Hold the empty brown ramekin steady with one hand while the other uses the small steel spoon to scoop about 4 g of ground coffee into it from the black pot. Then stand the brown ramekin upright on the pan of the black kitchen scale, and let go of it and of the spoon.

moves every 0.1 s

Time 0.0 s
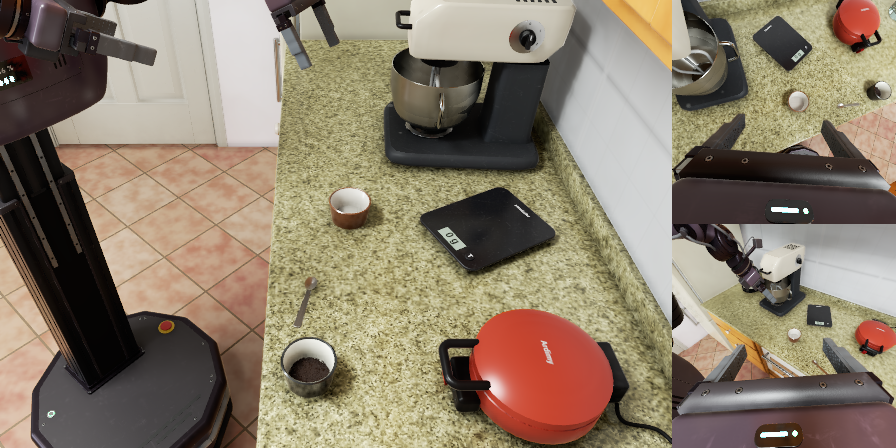C543 R434581423568551553564494423110e352583333 L493617489544586474460493409110e418564566

R498499500 L498499500
L499502501500500499500
L501506504
L505514507499500497500e492506502
L509523510499501495500
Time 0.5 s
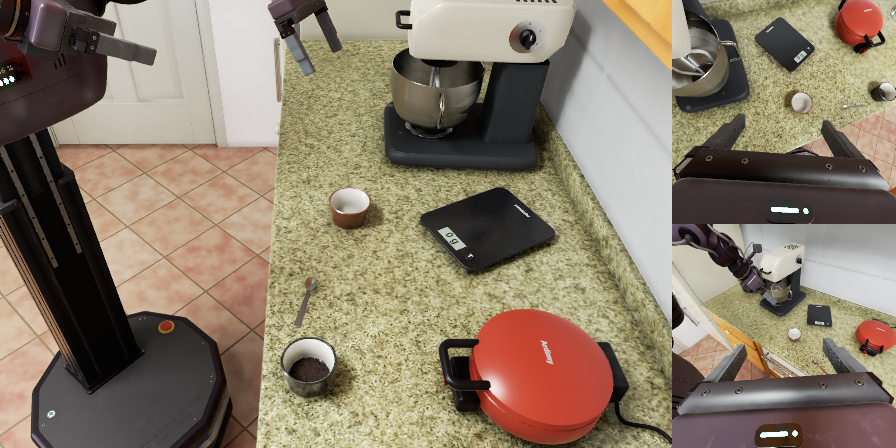C543 R434581423568551553564494423110e352583333 L495621491546585473460493409110e416566567

L511532510499501494500
L513538508498501492500
L513541501498501491500
L512542493498501492500e512508501
L511542485498501492500e522512501
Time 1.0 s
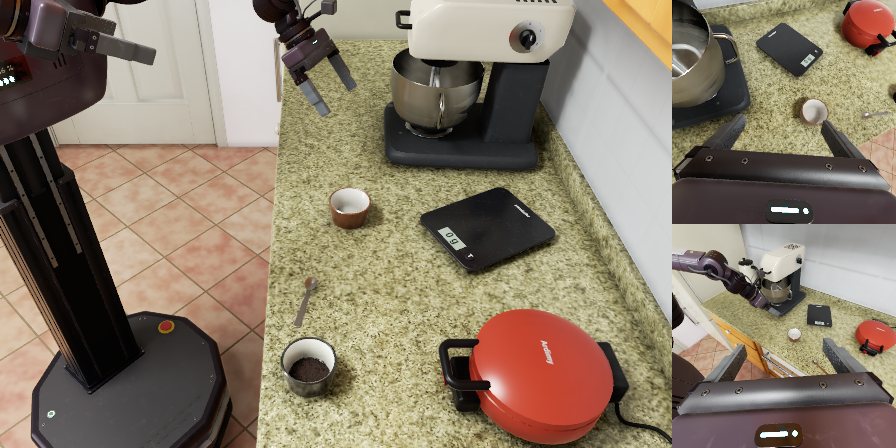C543 R434581423568551553564494423110e352583333 L503645492557576469457496410110e414568567

L509540479498502492500e530513499
L507537474498501492500e538514496
R498500500 L505535469498501493500
L503532465498501493500
L502530462498501494500
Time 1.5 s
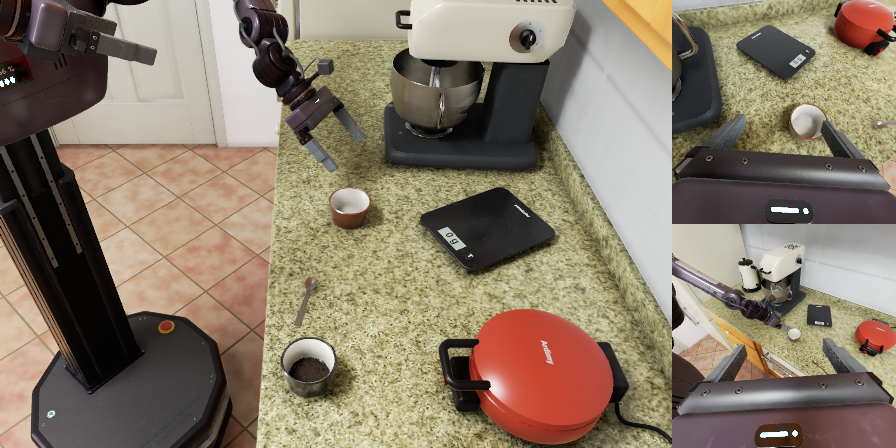C543 R434581423568551553564494423110e352583333 L507665476566567466455499411110e436576564

L501527463499501495500
L500522467499501495500
L499515475499501496500
L498509484
L498504492499500499500
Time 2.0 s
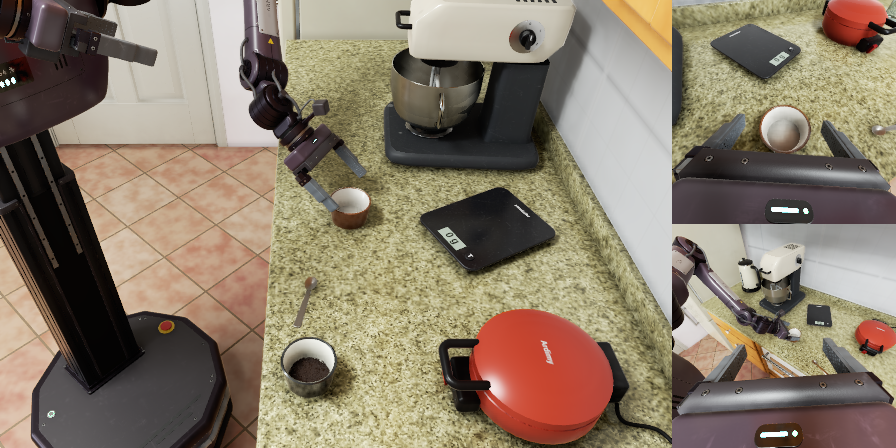C543 R434581423568551553564494423110e352583333 L508674462570562464453500411110e458583551

L498501497
L498499499
hold
hold
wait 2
L498498500
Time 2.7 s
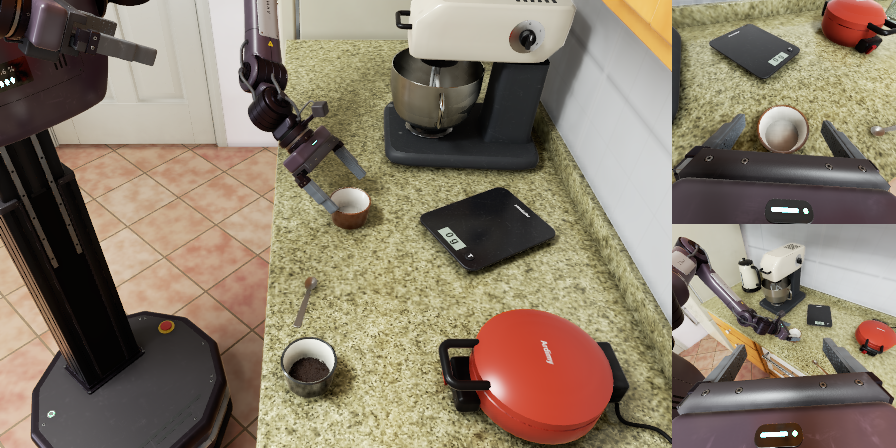C543 R434581423568551553564494423110e352583333 L508675462570562463454500411110e459584550

hold
hold
L498499500500500500488
L500503499
L501507498
L503514497
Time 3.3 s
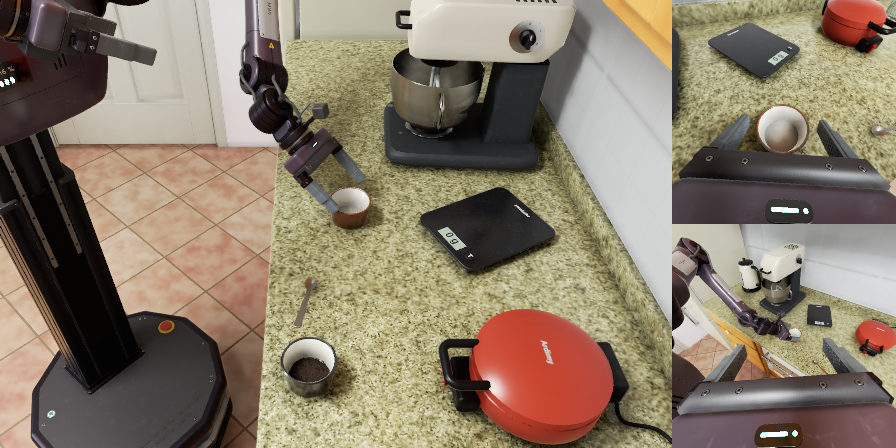C543 R434581423568551553564494423110e352583333 L508676461570562463454500411098e461585549

L505518497
L504515497
L502510499
L500505500
hold
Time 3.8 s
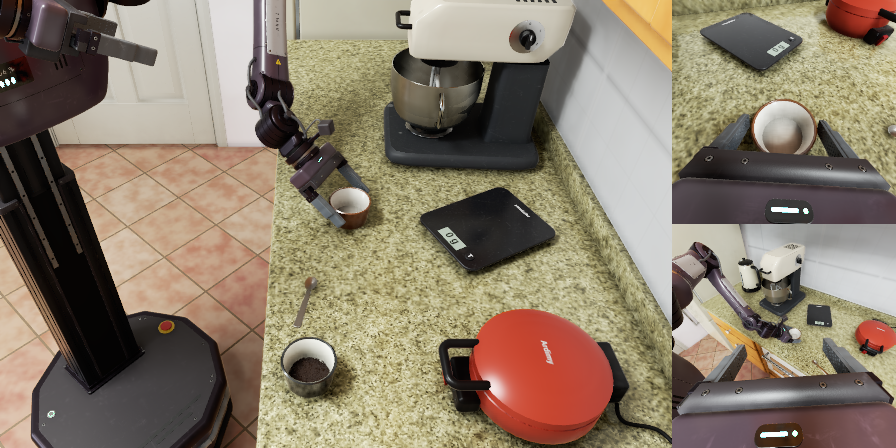C543 R434581423568551553564494423110e352583333 L511683460570562463454500411098e466588544

hold
L498498500500500500472
hold
hold
hold
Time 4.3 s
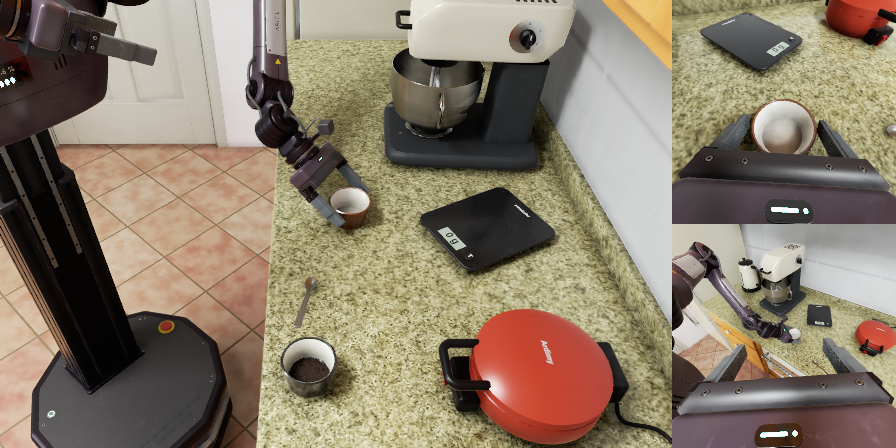C543 R434581423568551553564494423110e352583333 L511683460570562463454500411097e465587544

hold
hold
hold
L498497499
L497494497500501499500
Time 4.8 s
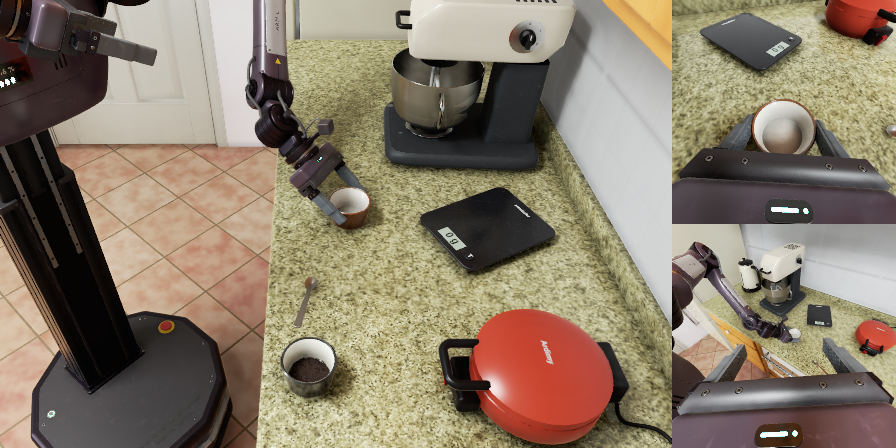C543 R434581423568551553564494423110e352583333 L510683460570562463453500411083e465587545

L493490493
L489488488500502500500
L483488480500503500500
L478490474500504500500
L474494470500505500500
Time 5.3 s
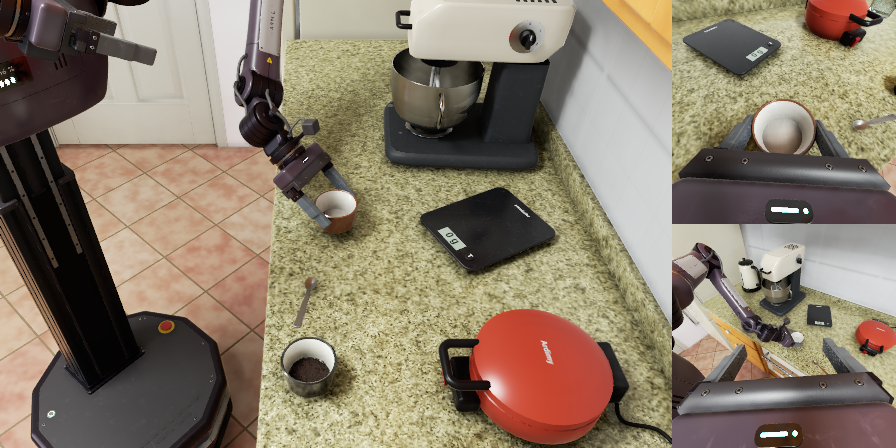C543 R434581423568551553564494423110e352583333 L502678450568562460449500414083e467588543

L474498469500506500500
L474501468500506500500
L473503469500505500500
L476505473500504499500
L481508478500504499500
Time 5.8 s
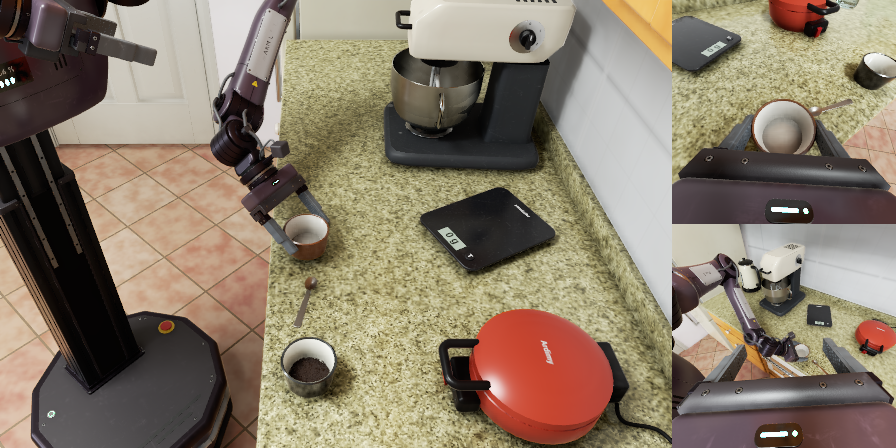C543 R434581423568551553564494423110e352583333 L489680434563562453441500420083e475596530

L486509485499503500500
L491508492
L495505497500501500500
L498503500501501500521
L499501500500500500500
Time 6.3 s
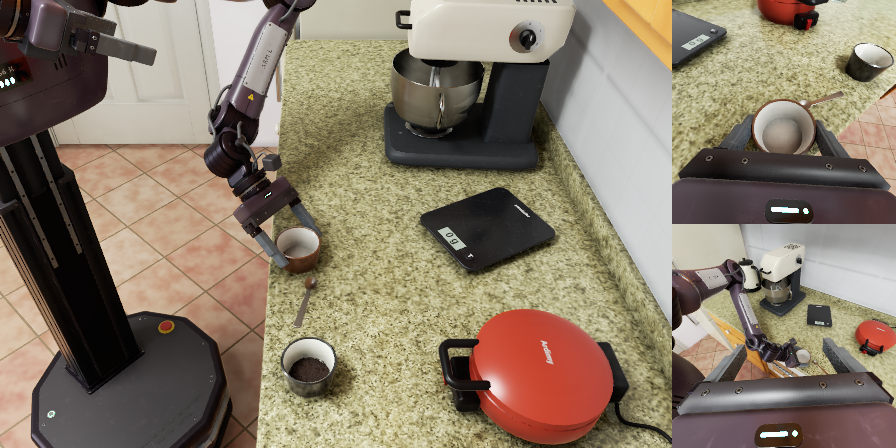C543 R434581423568551553564494423110e352583333 L486683430562562452439500421083e477600524

hold
hold
hold
hold
L498499501
hold
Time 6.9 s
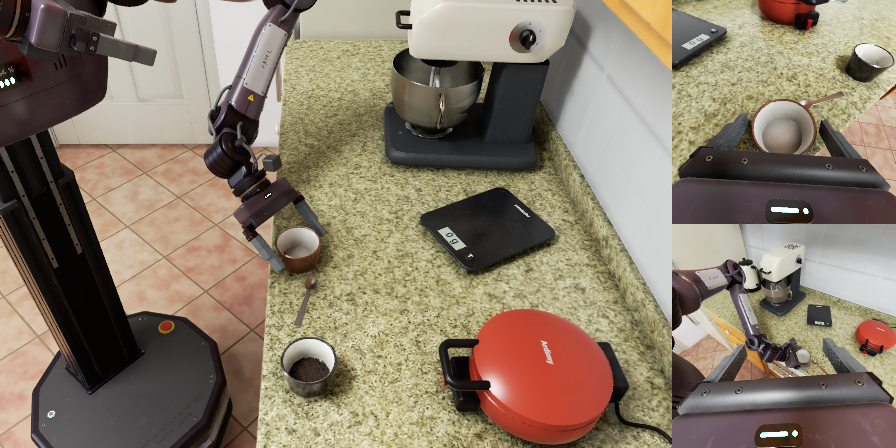C543 R434581423568551553564494423110e352583333 L486683430562562452439500421104e477600524

hold
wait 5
L498496501
L497491502
L496485500
L496481497500501500506
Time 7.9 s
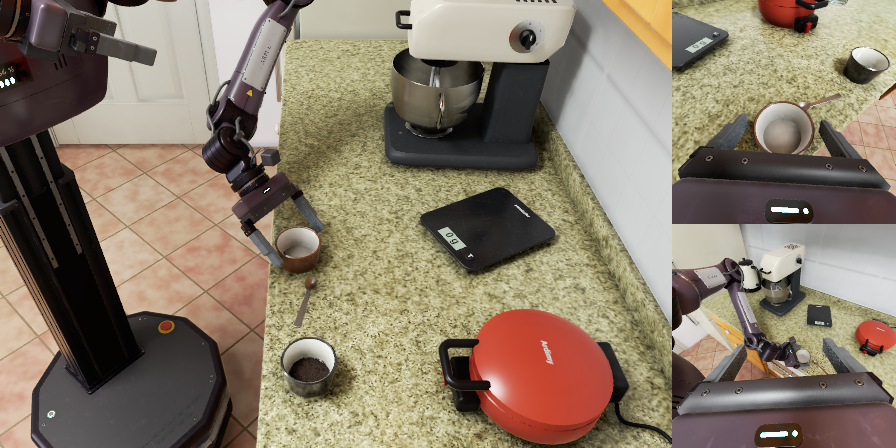C543 R434581423568551553564494423110e352583333 L486680430562562452439500421104e476598526

L498481489500502500500
L499485479500503500500
L501491466500505499500
L503496457500506500500
L504499452500507500500
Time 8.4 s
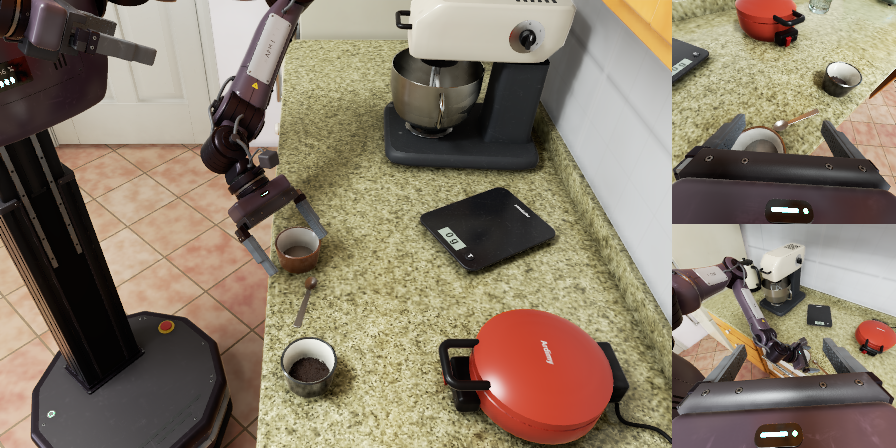C543 R434581423568551553564494423110e352583333 L486673416559561447433500426110e479598521

L504500450500507500500
L503501450500507500500
L503501451500507500500e506508461
L503500451500507500500
L504499452500507500500
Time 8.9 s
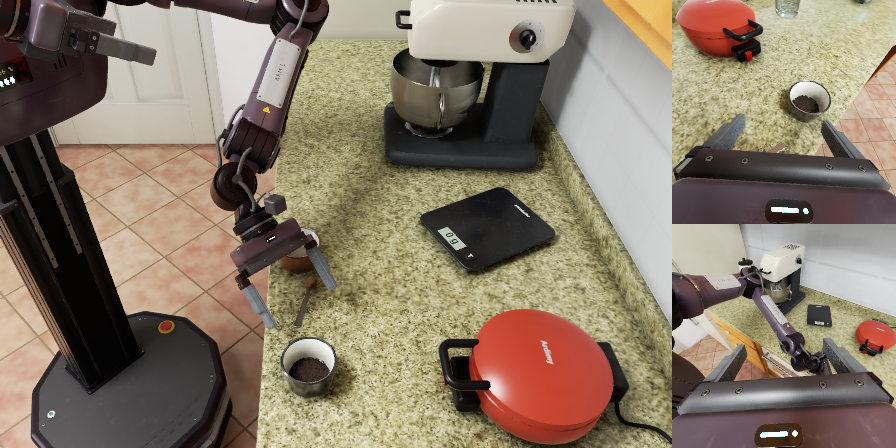C543 R434581423568551553564494423110e352582333 L489674390552561441425500434110e482604500

L503500457500506500500
L503500464500505500500
L502499476500504500500
L501498486500503500500
L499499495
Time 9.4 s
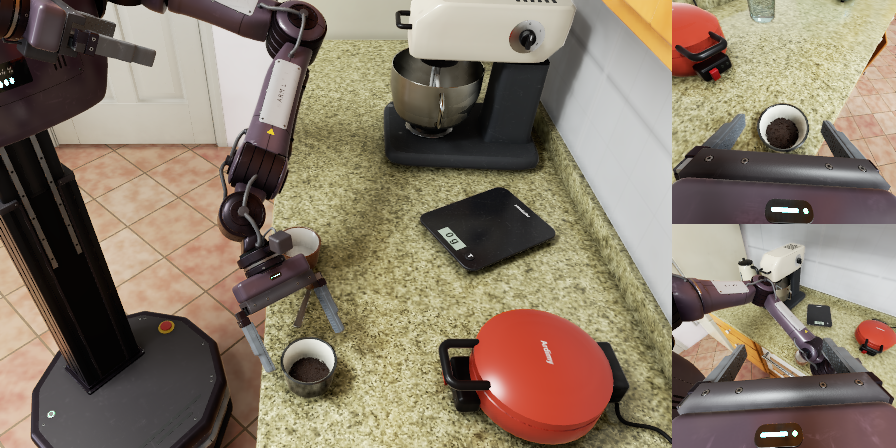C543 R434581422568551553564494423110e352582333 L491674370546562436418501442110e481606487

hold
hold
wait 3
L500500501
hold
L500499501
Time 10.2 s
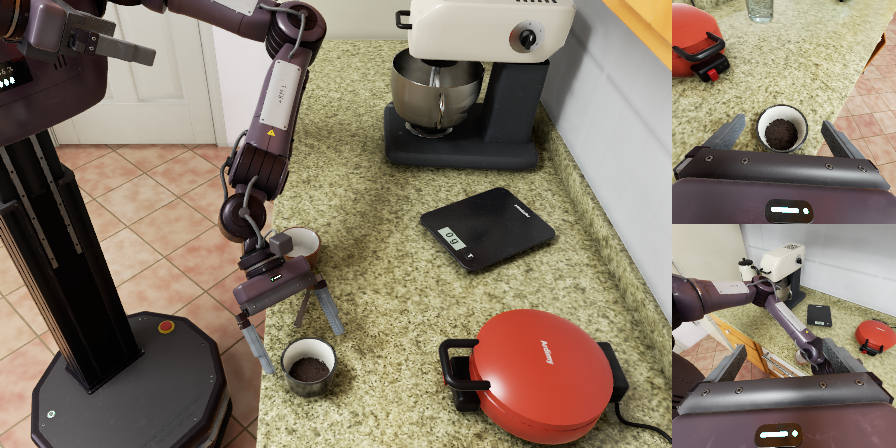C543 R434581422568551553564494423110e352583333 L491675370546562436418501442110e481606487

hold
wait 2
L500503500500500500488
L501508498
L502515496
L504518496
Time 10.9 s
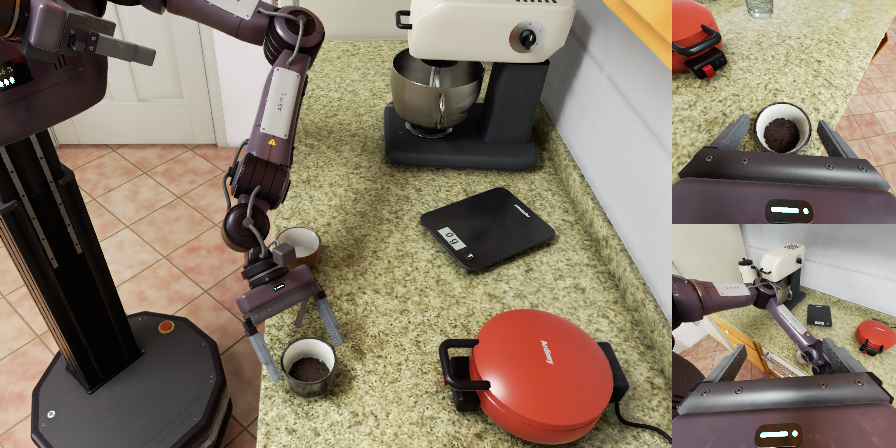C543 R434581422568551553564494423110e352583333 L492678369545562436418500442098e481607485

L503515497
L502510498499500500500
hold
hold
hold
L499499500500500500472
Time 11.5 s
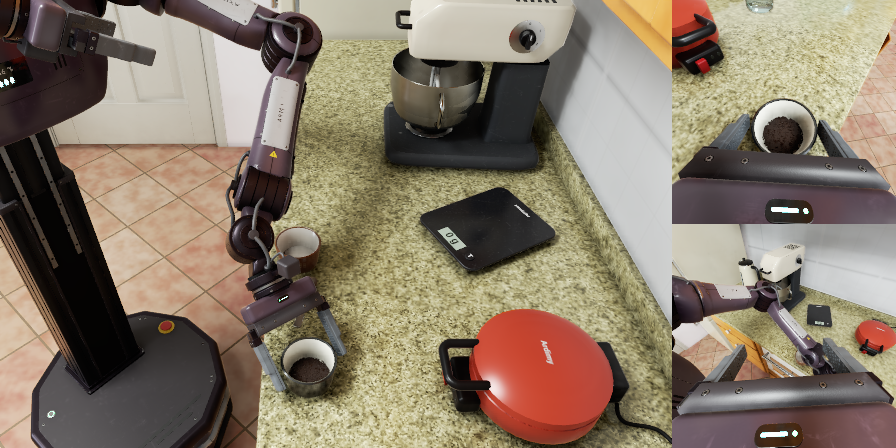C543 R434581422568551553564494423110e352582333 L493683367545561435418500442098e480609483

hold
hold
hold
hold
hold
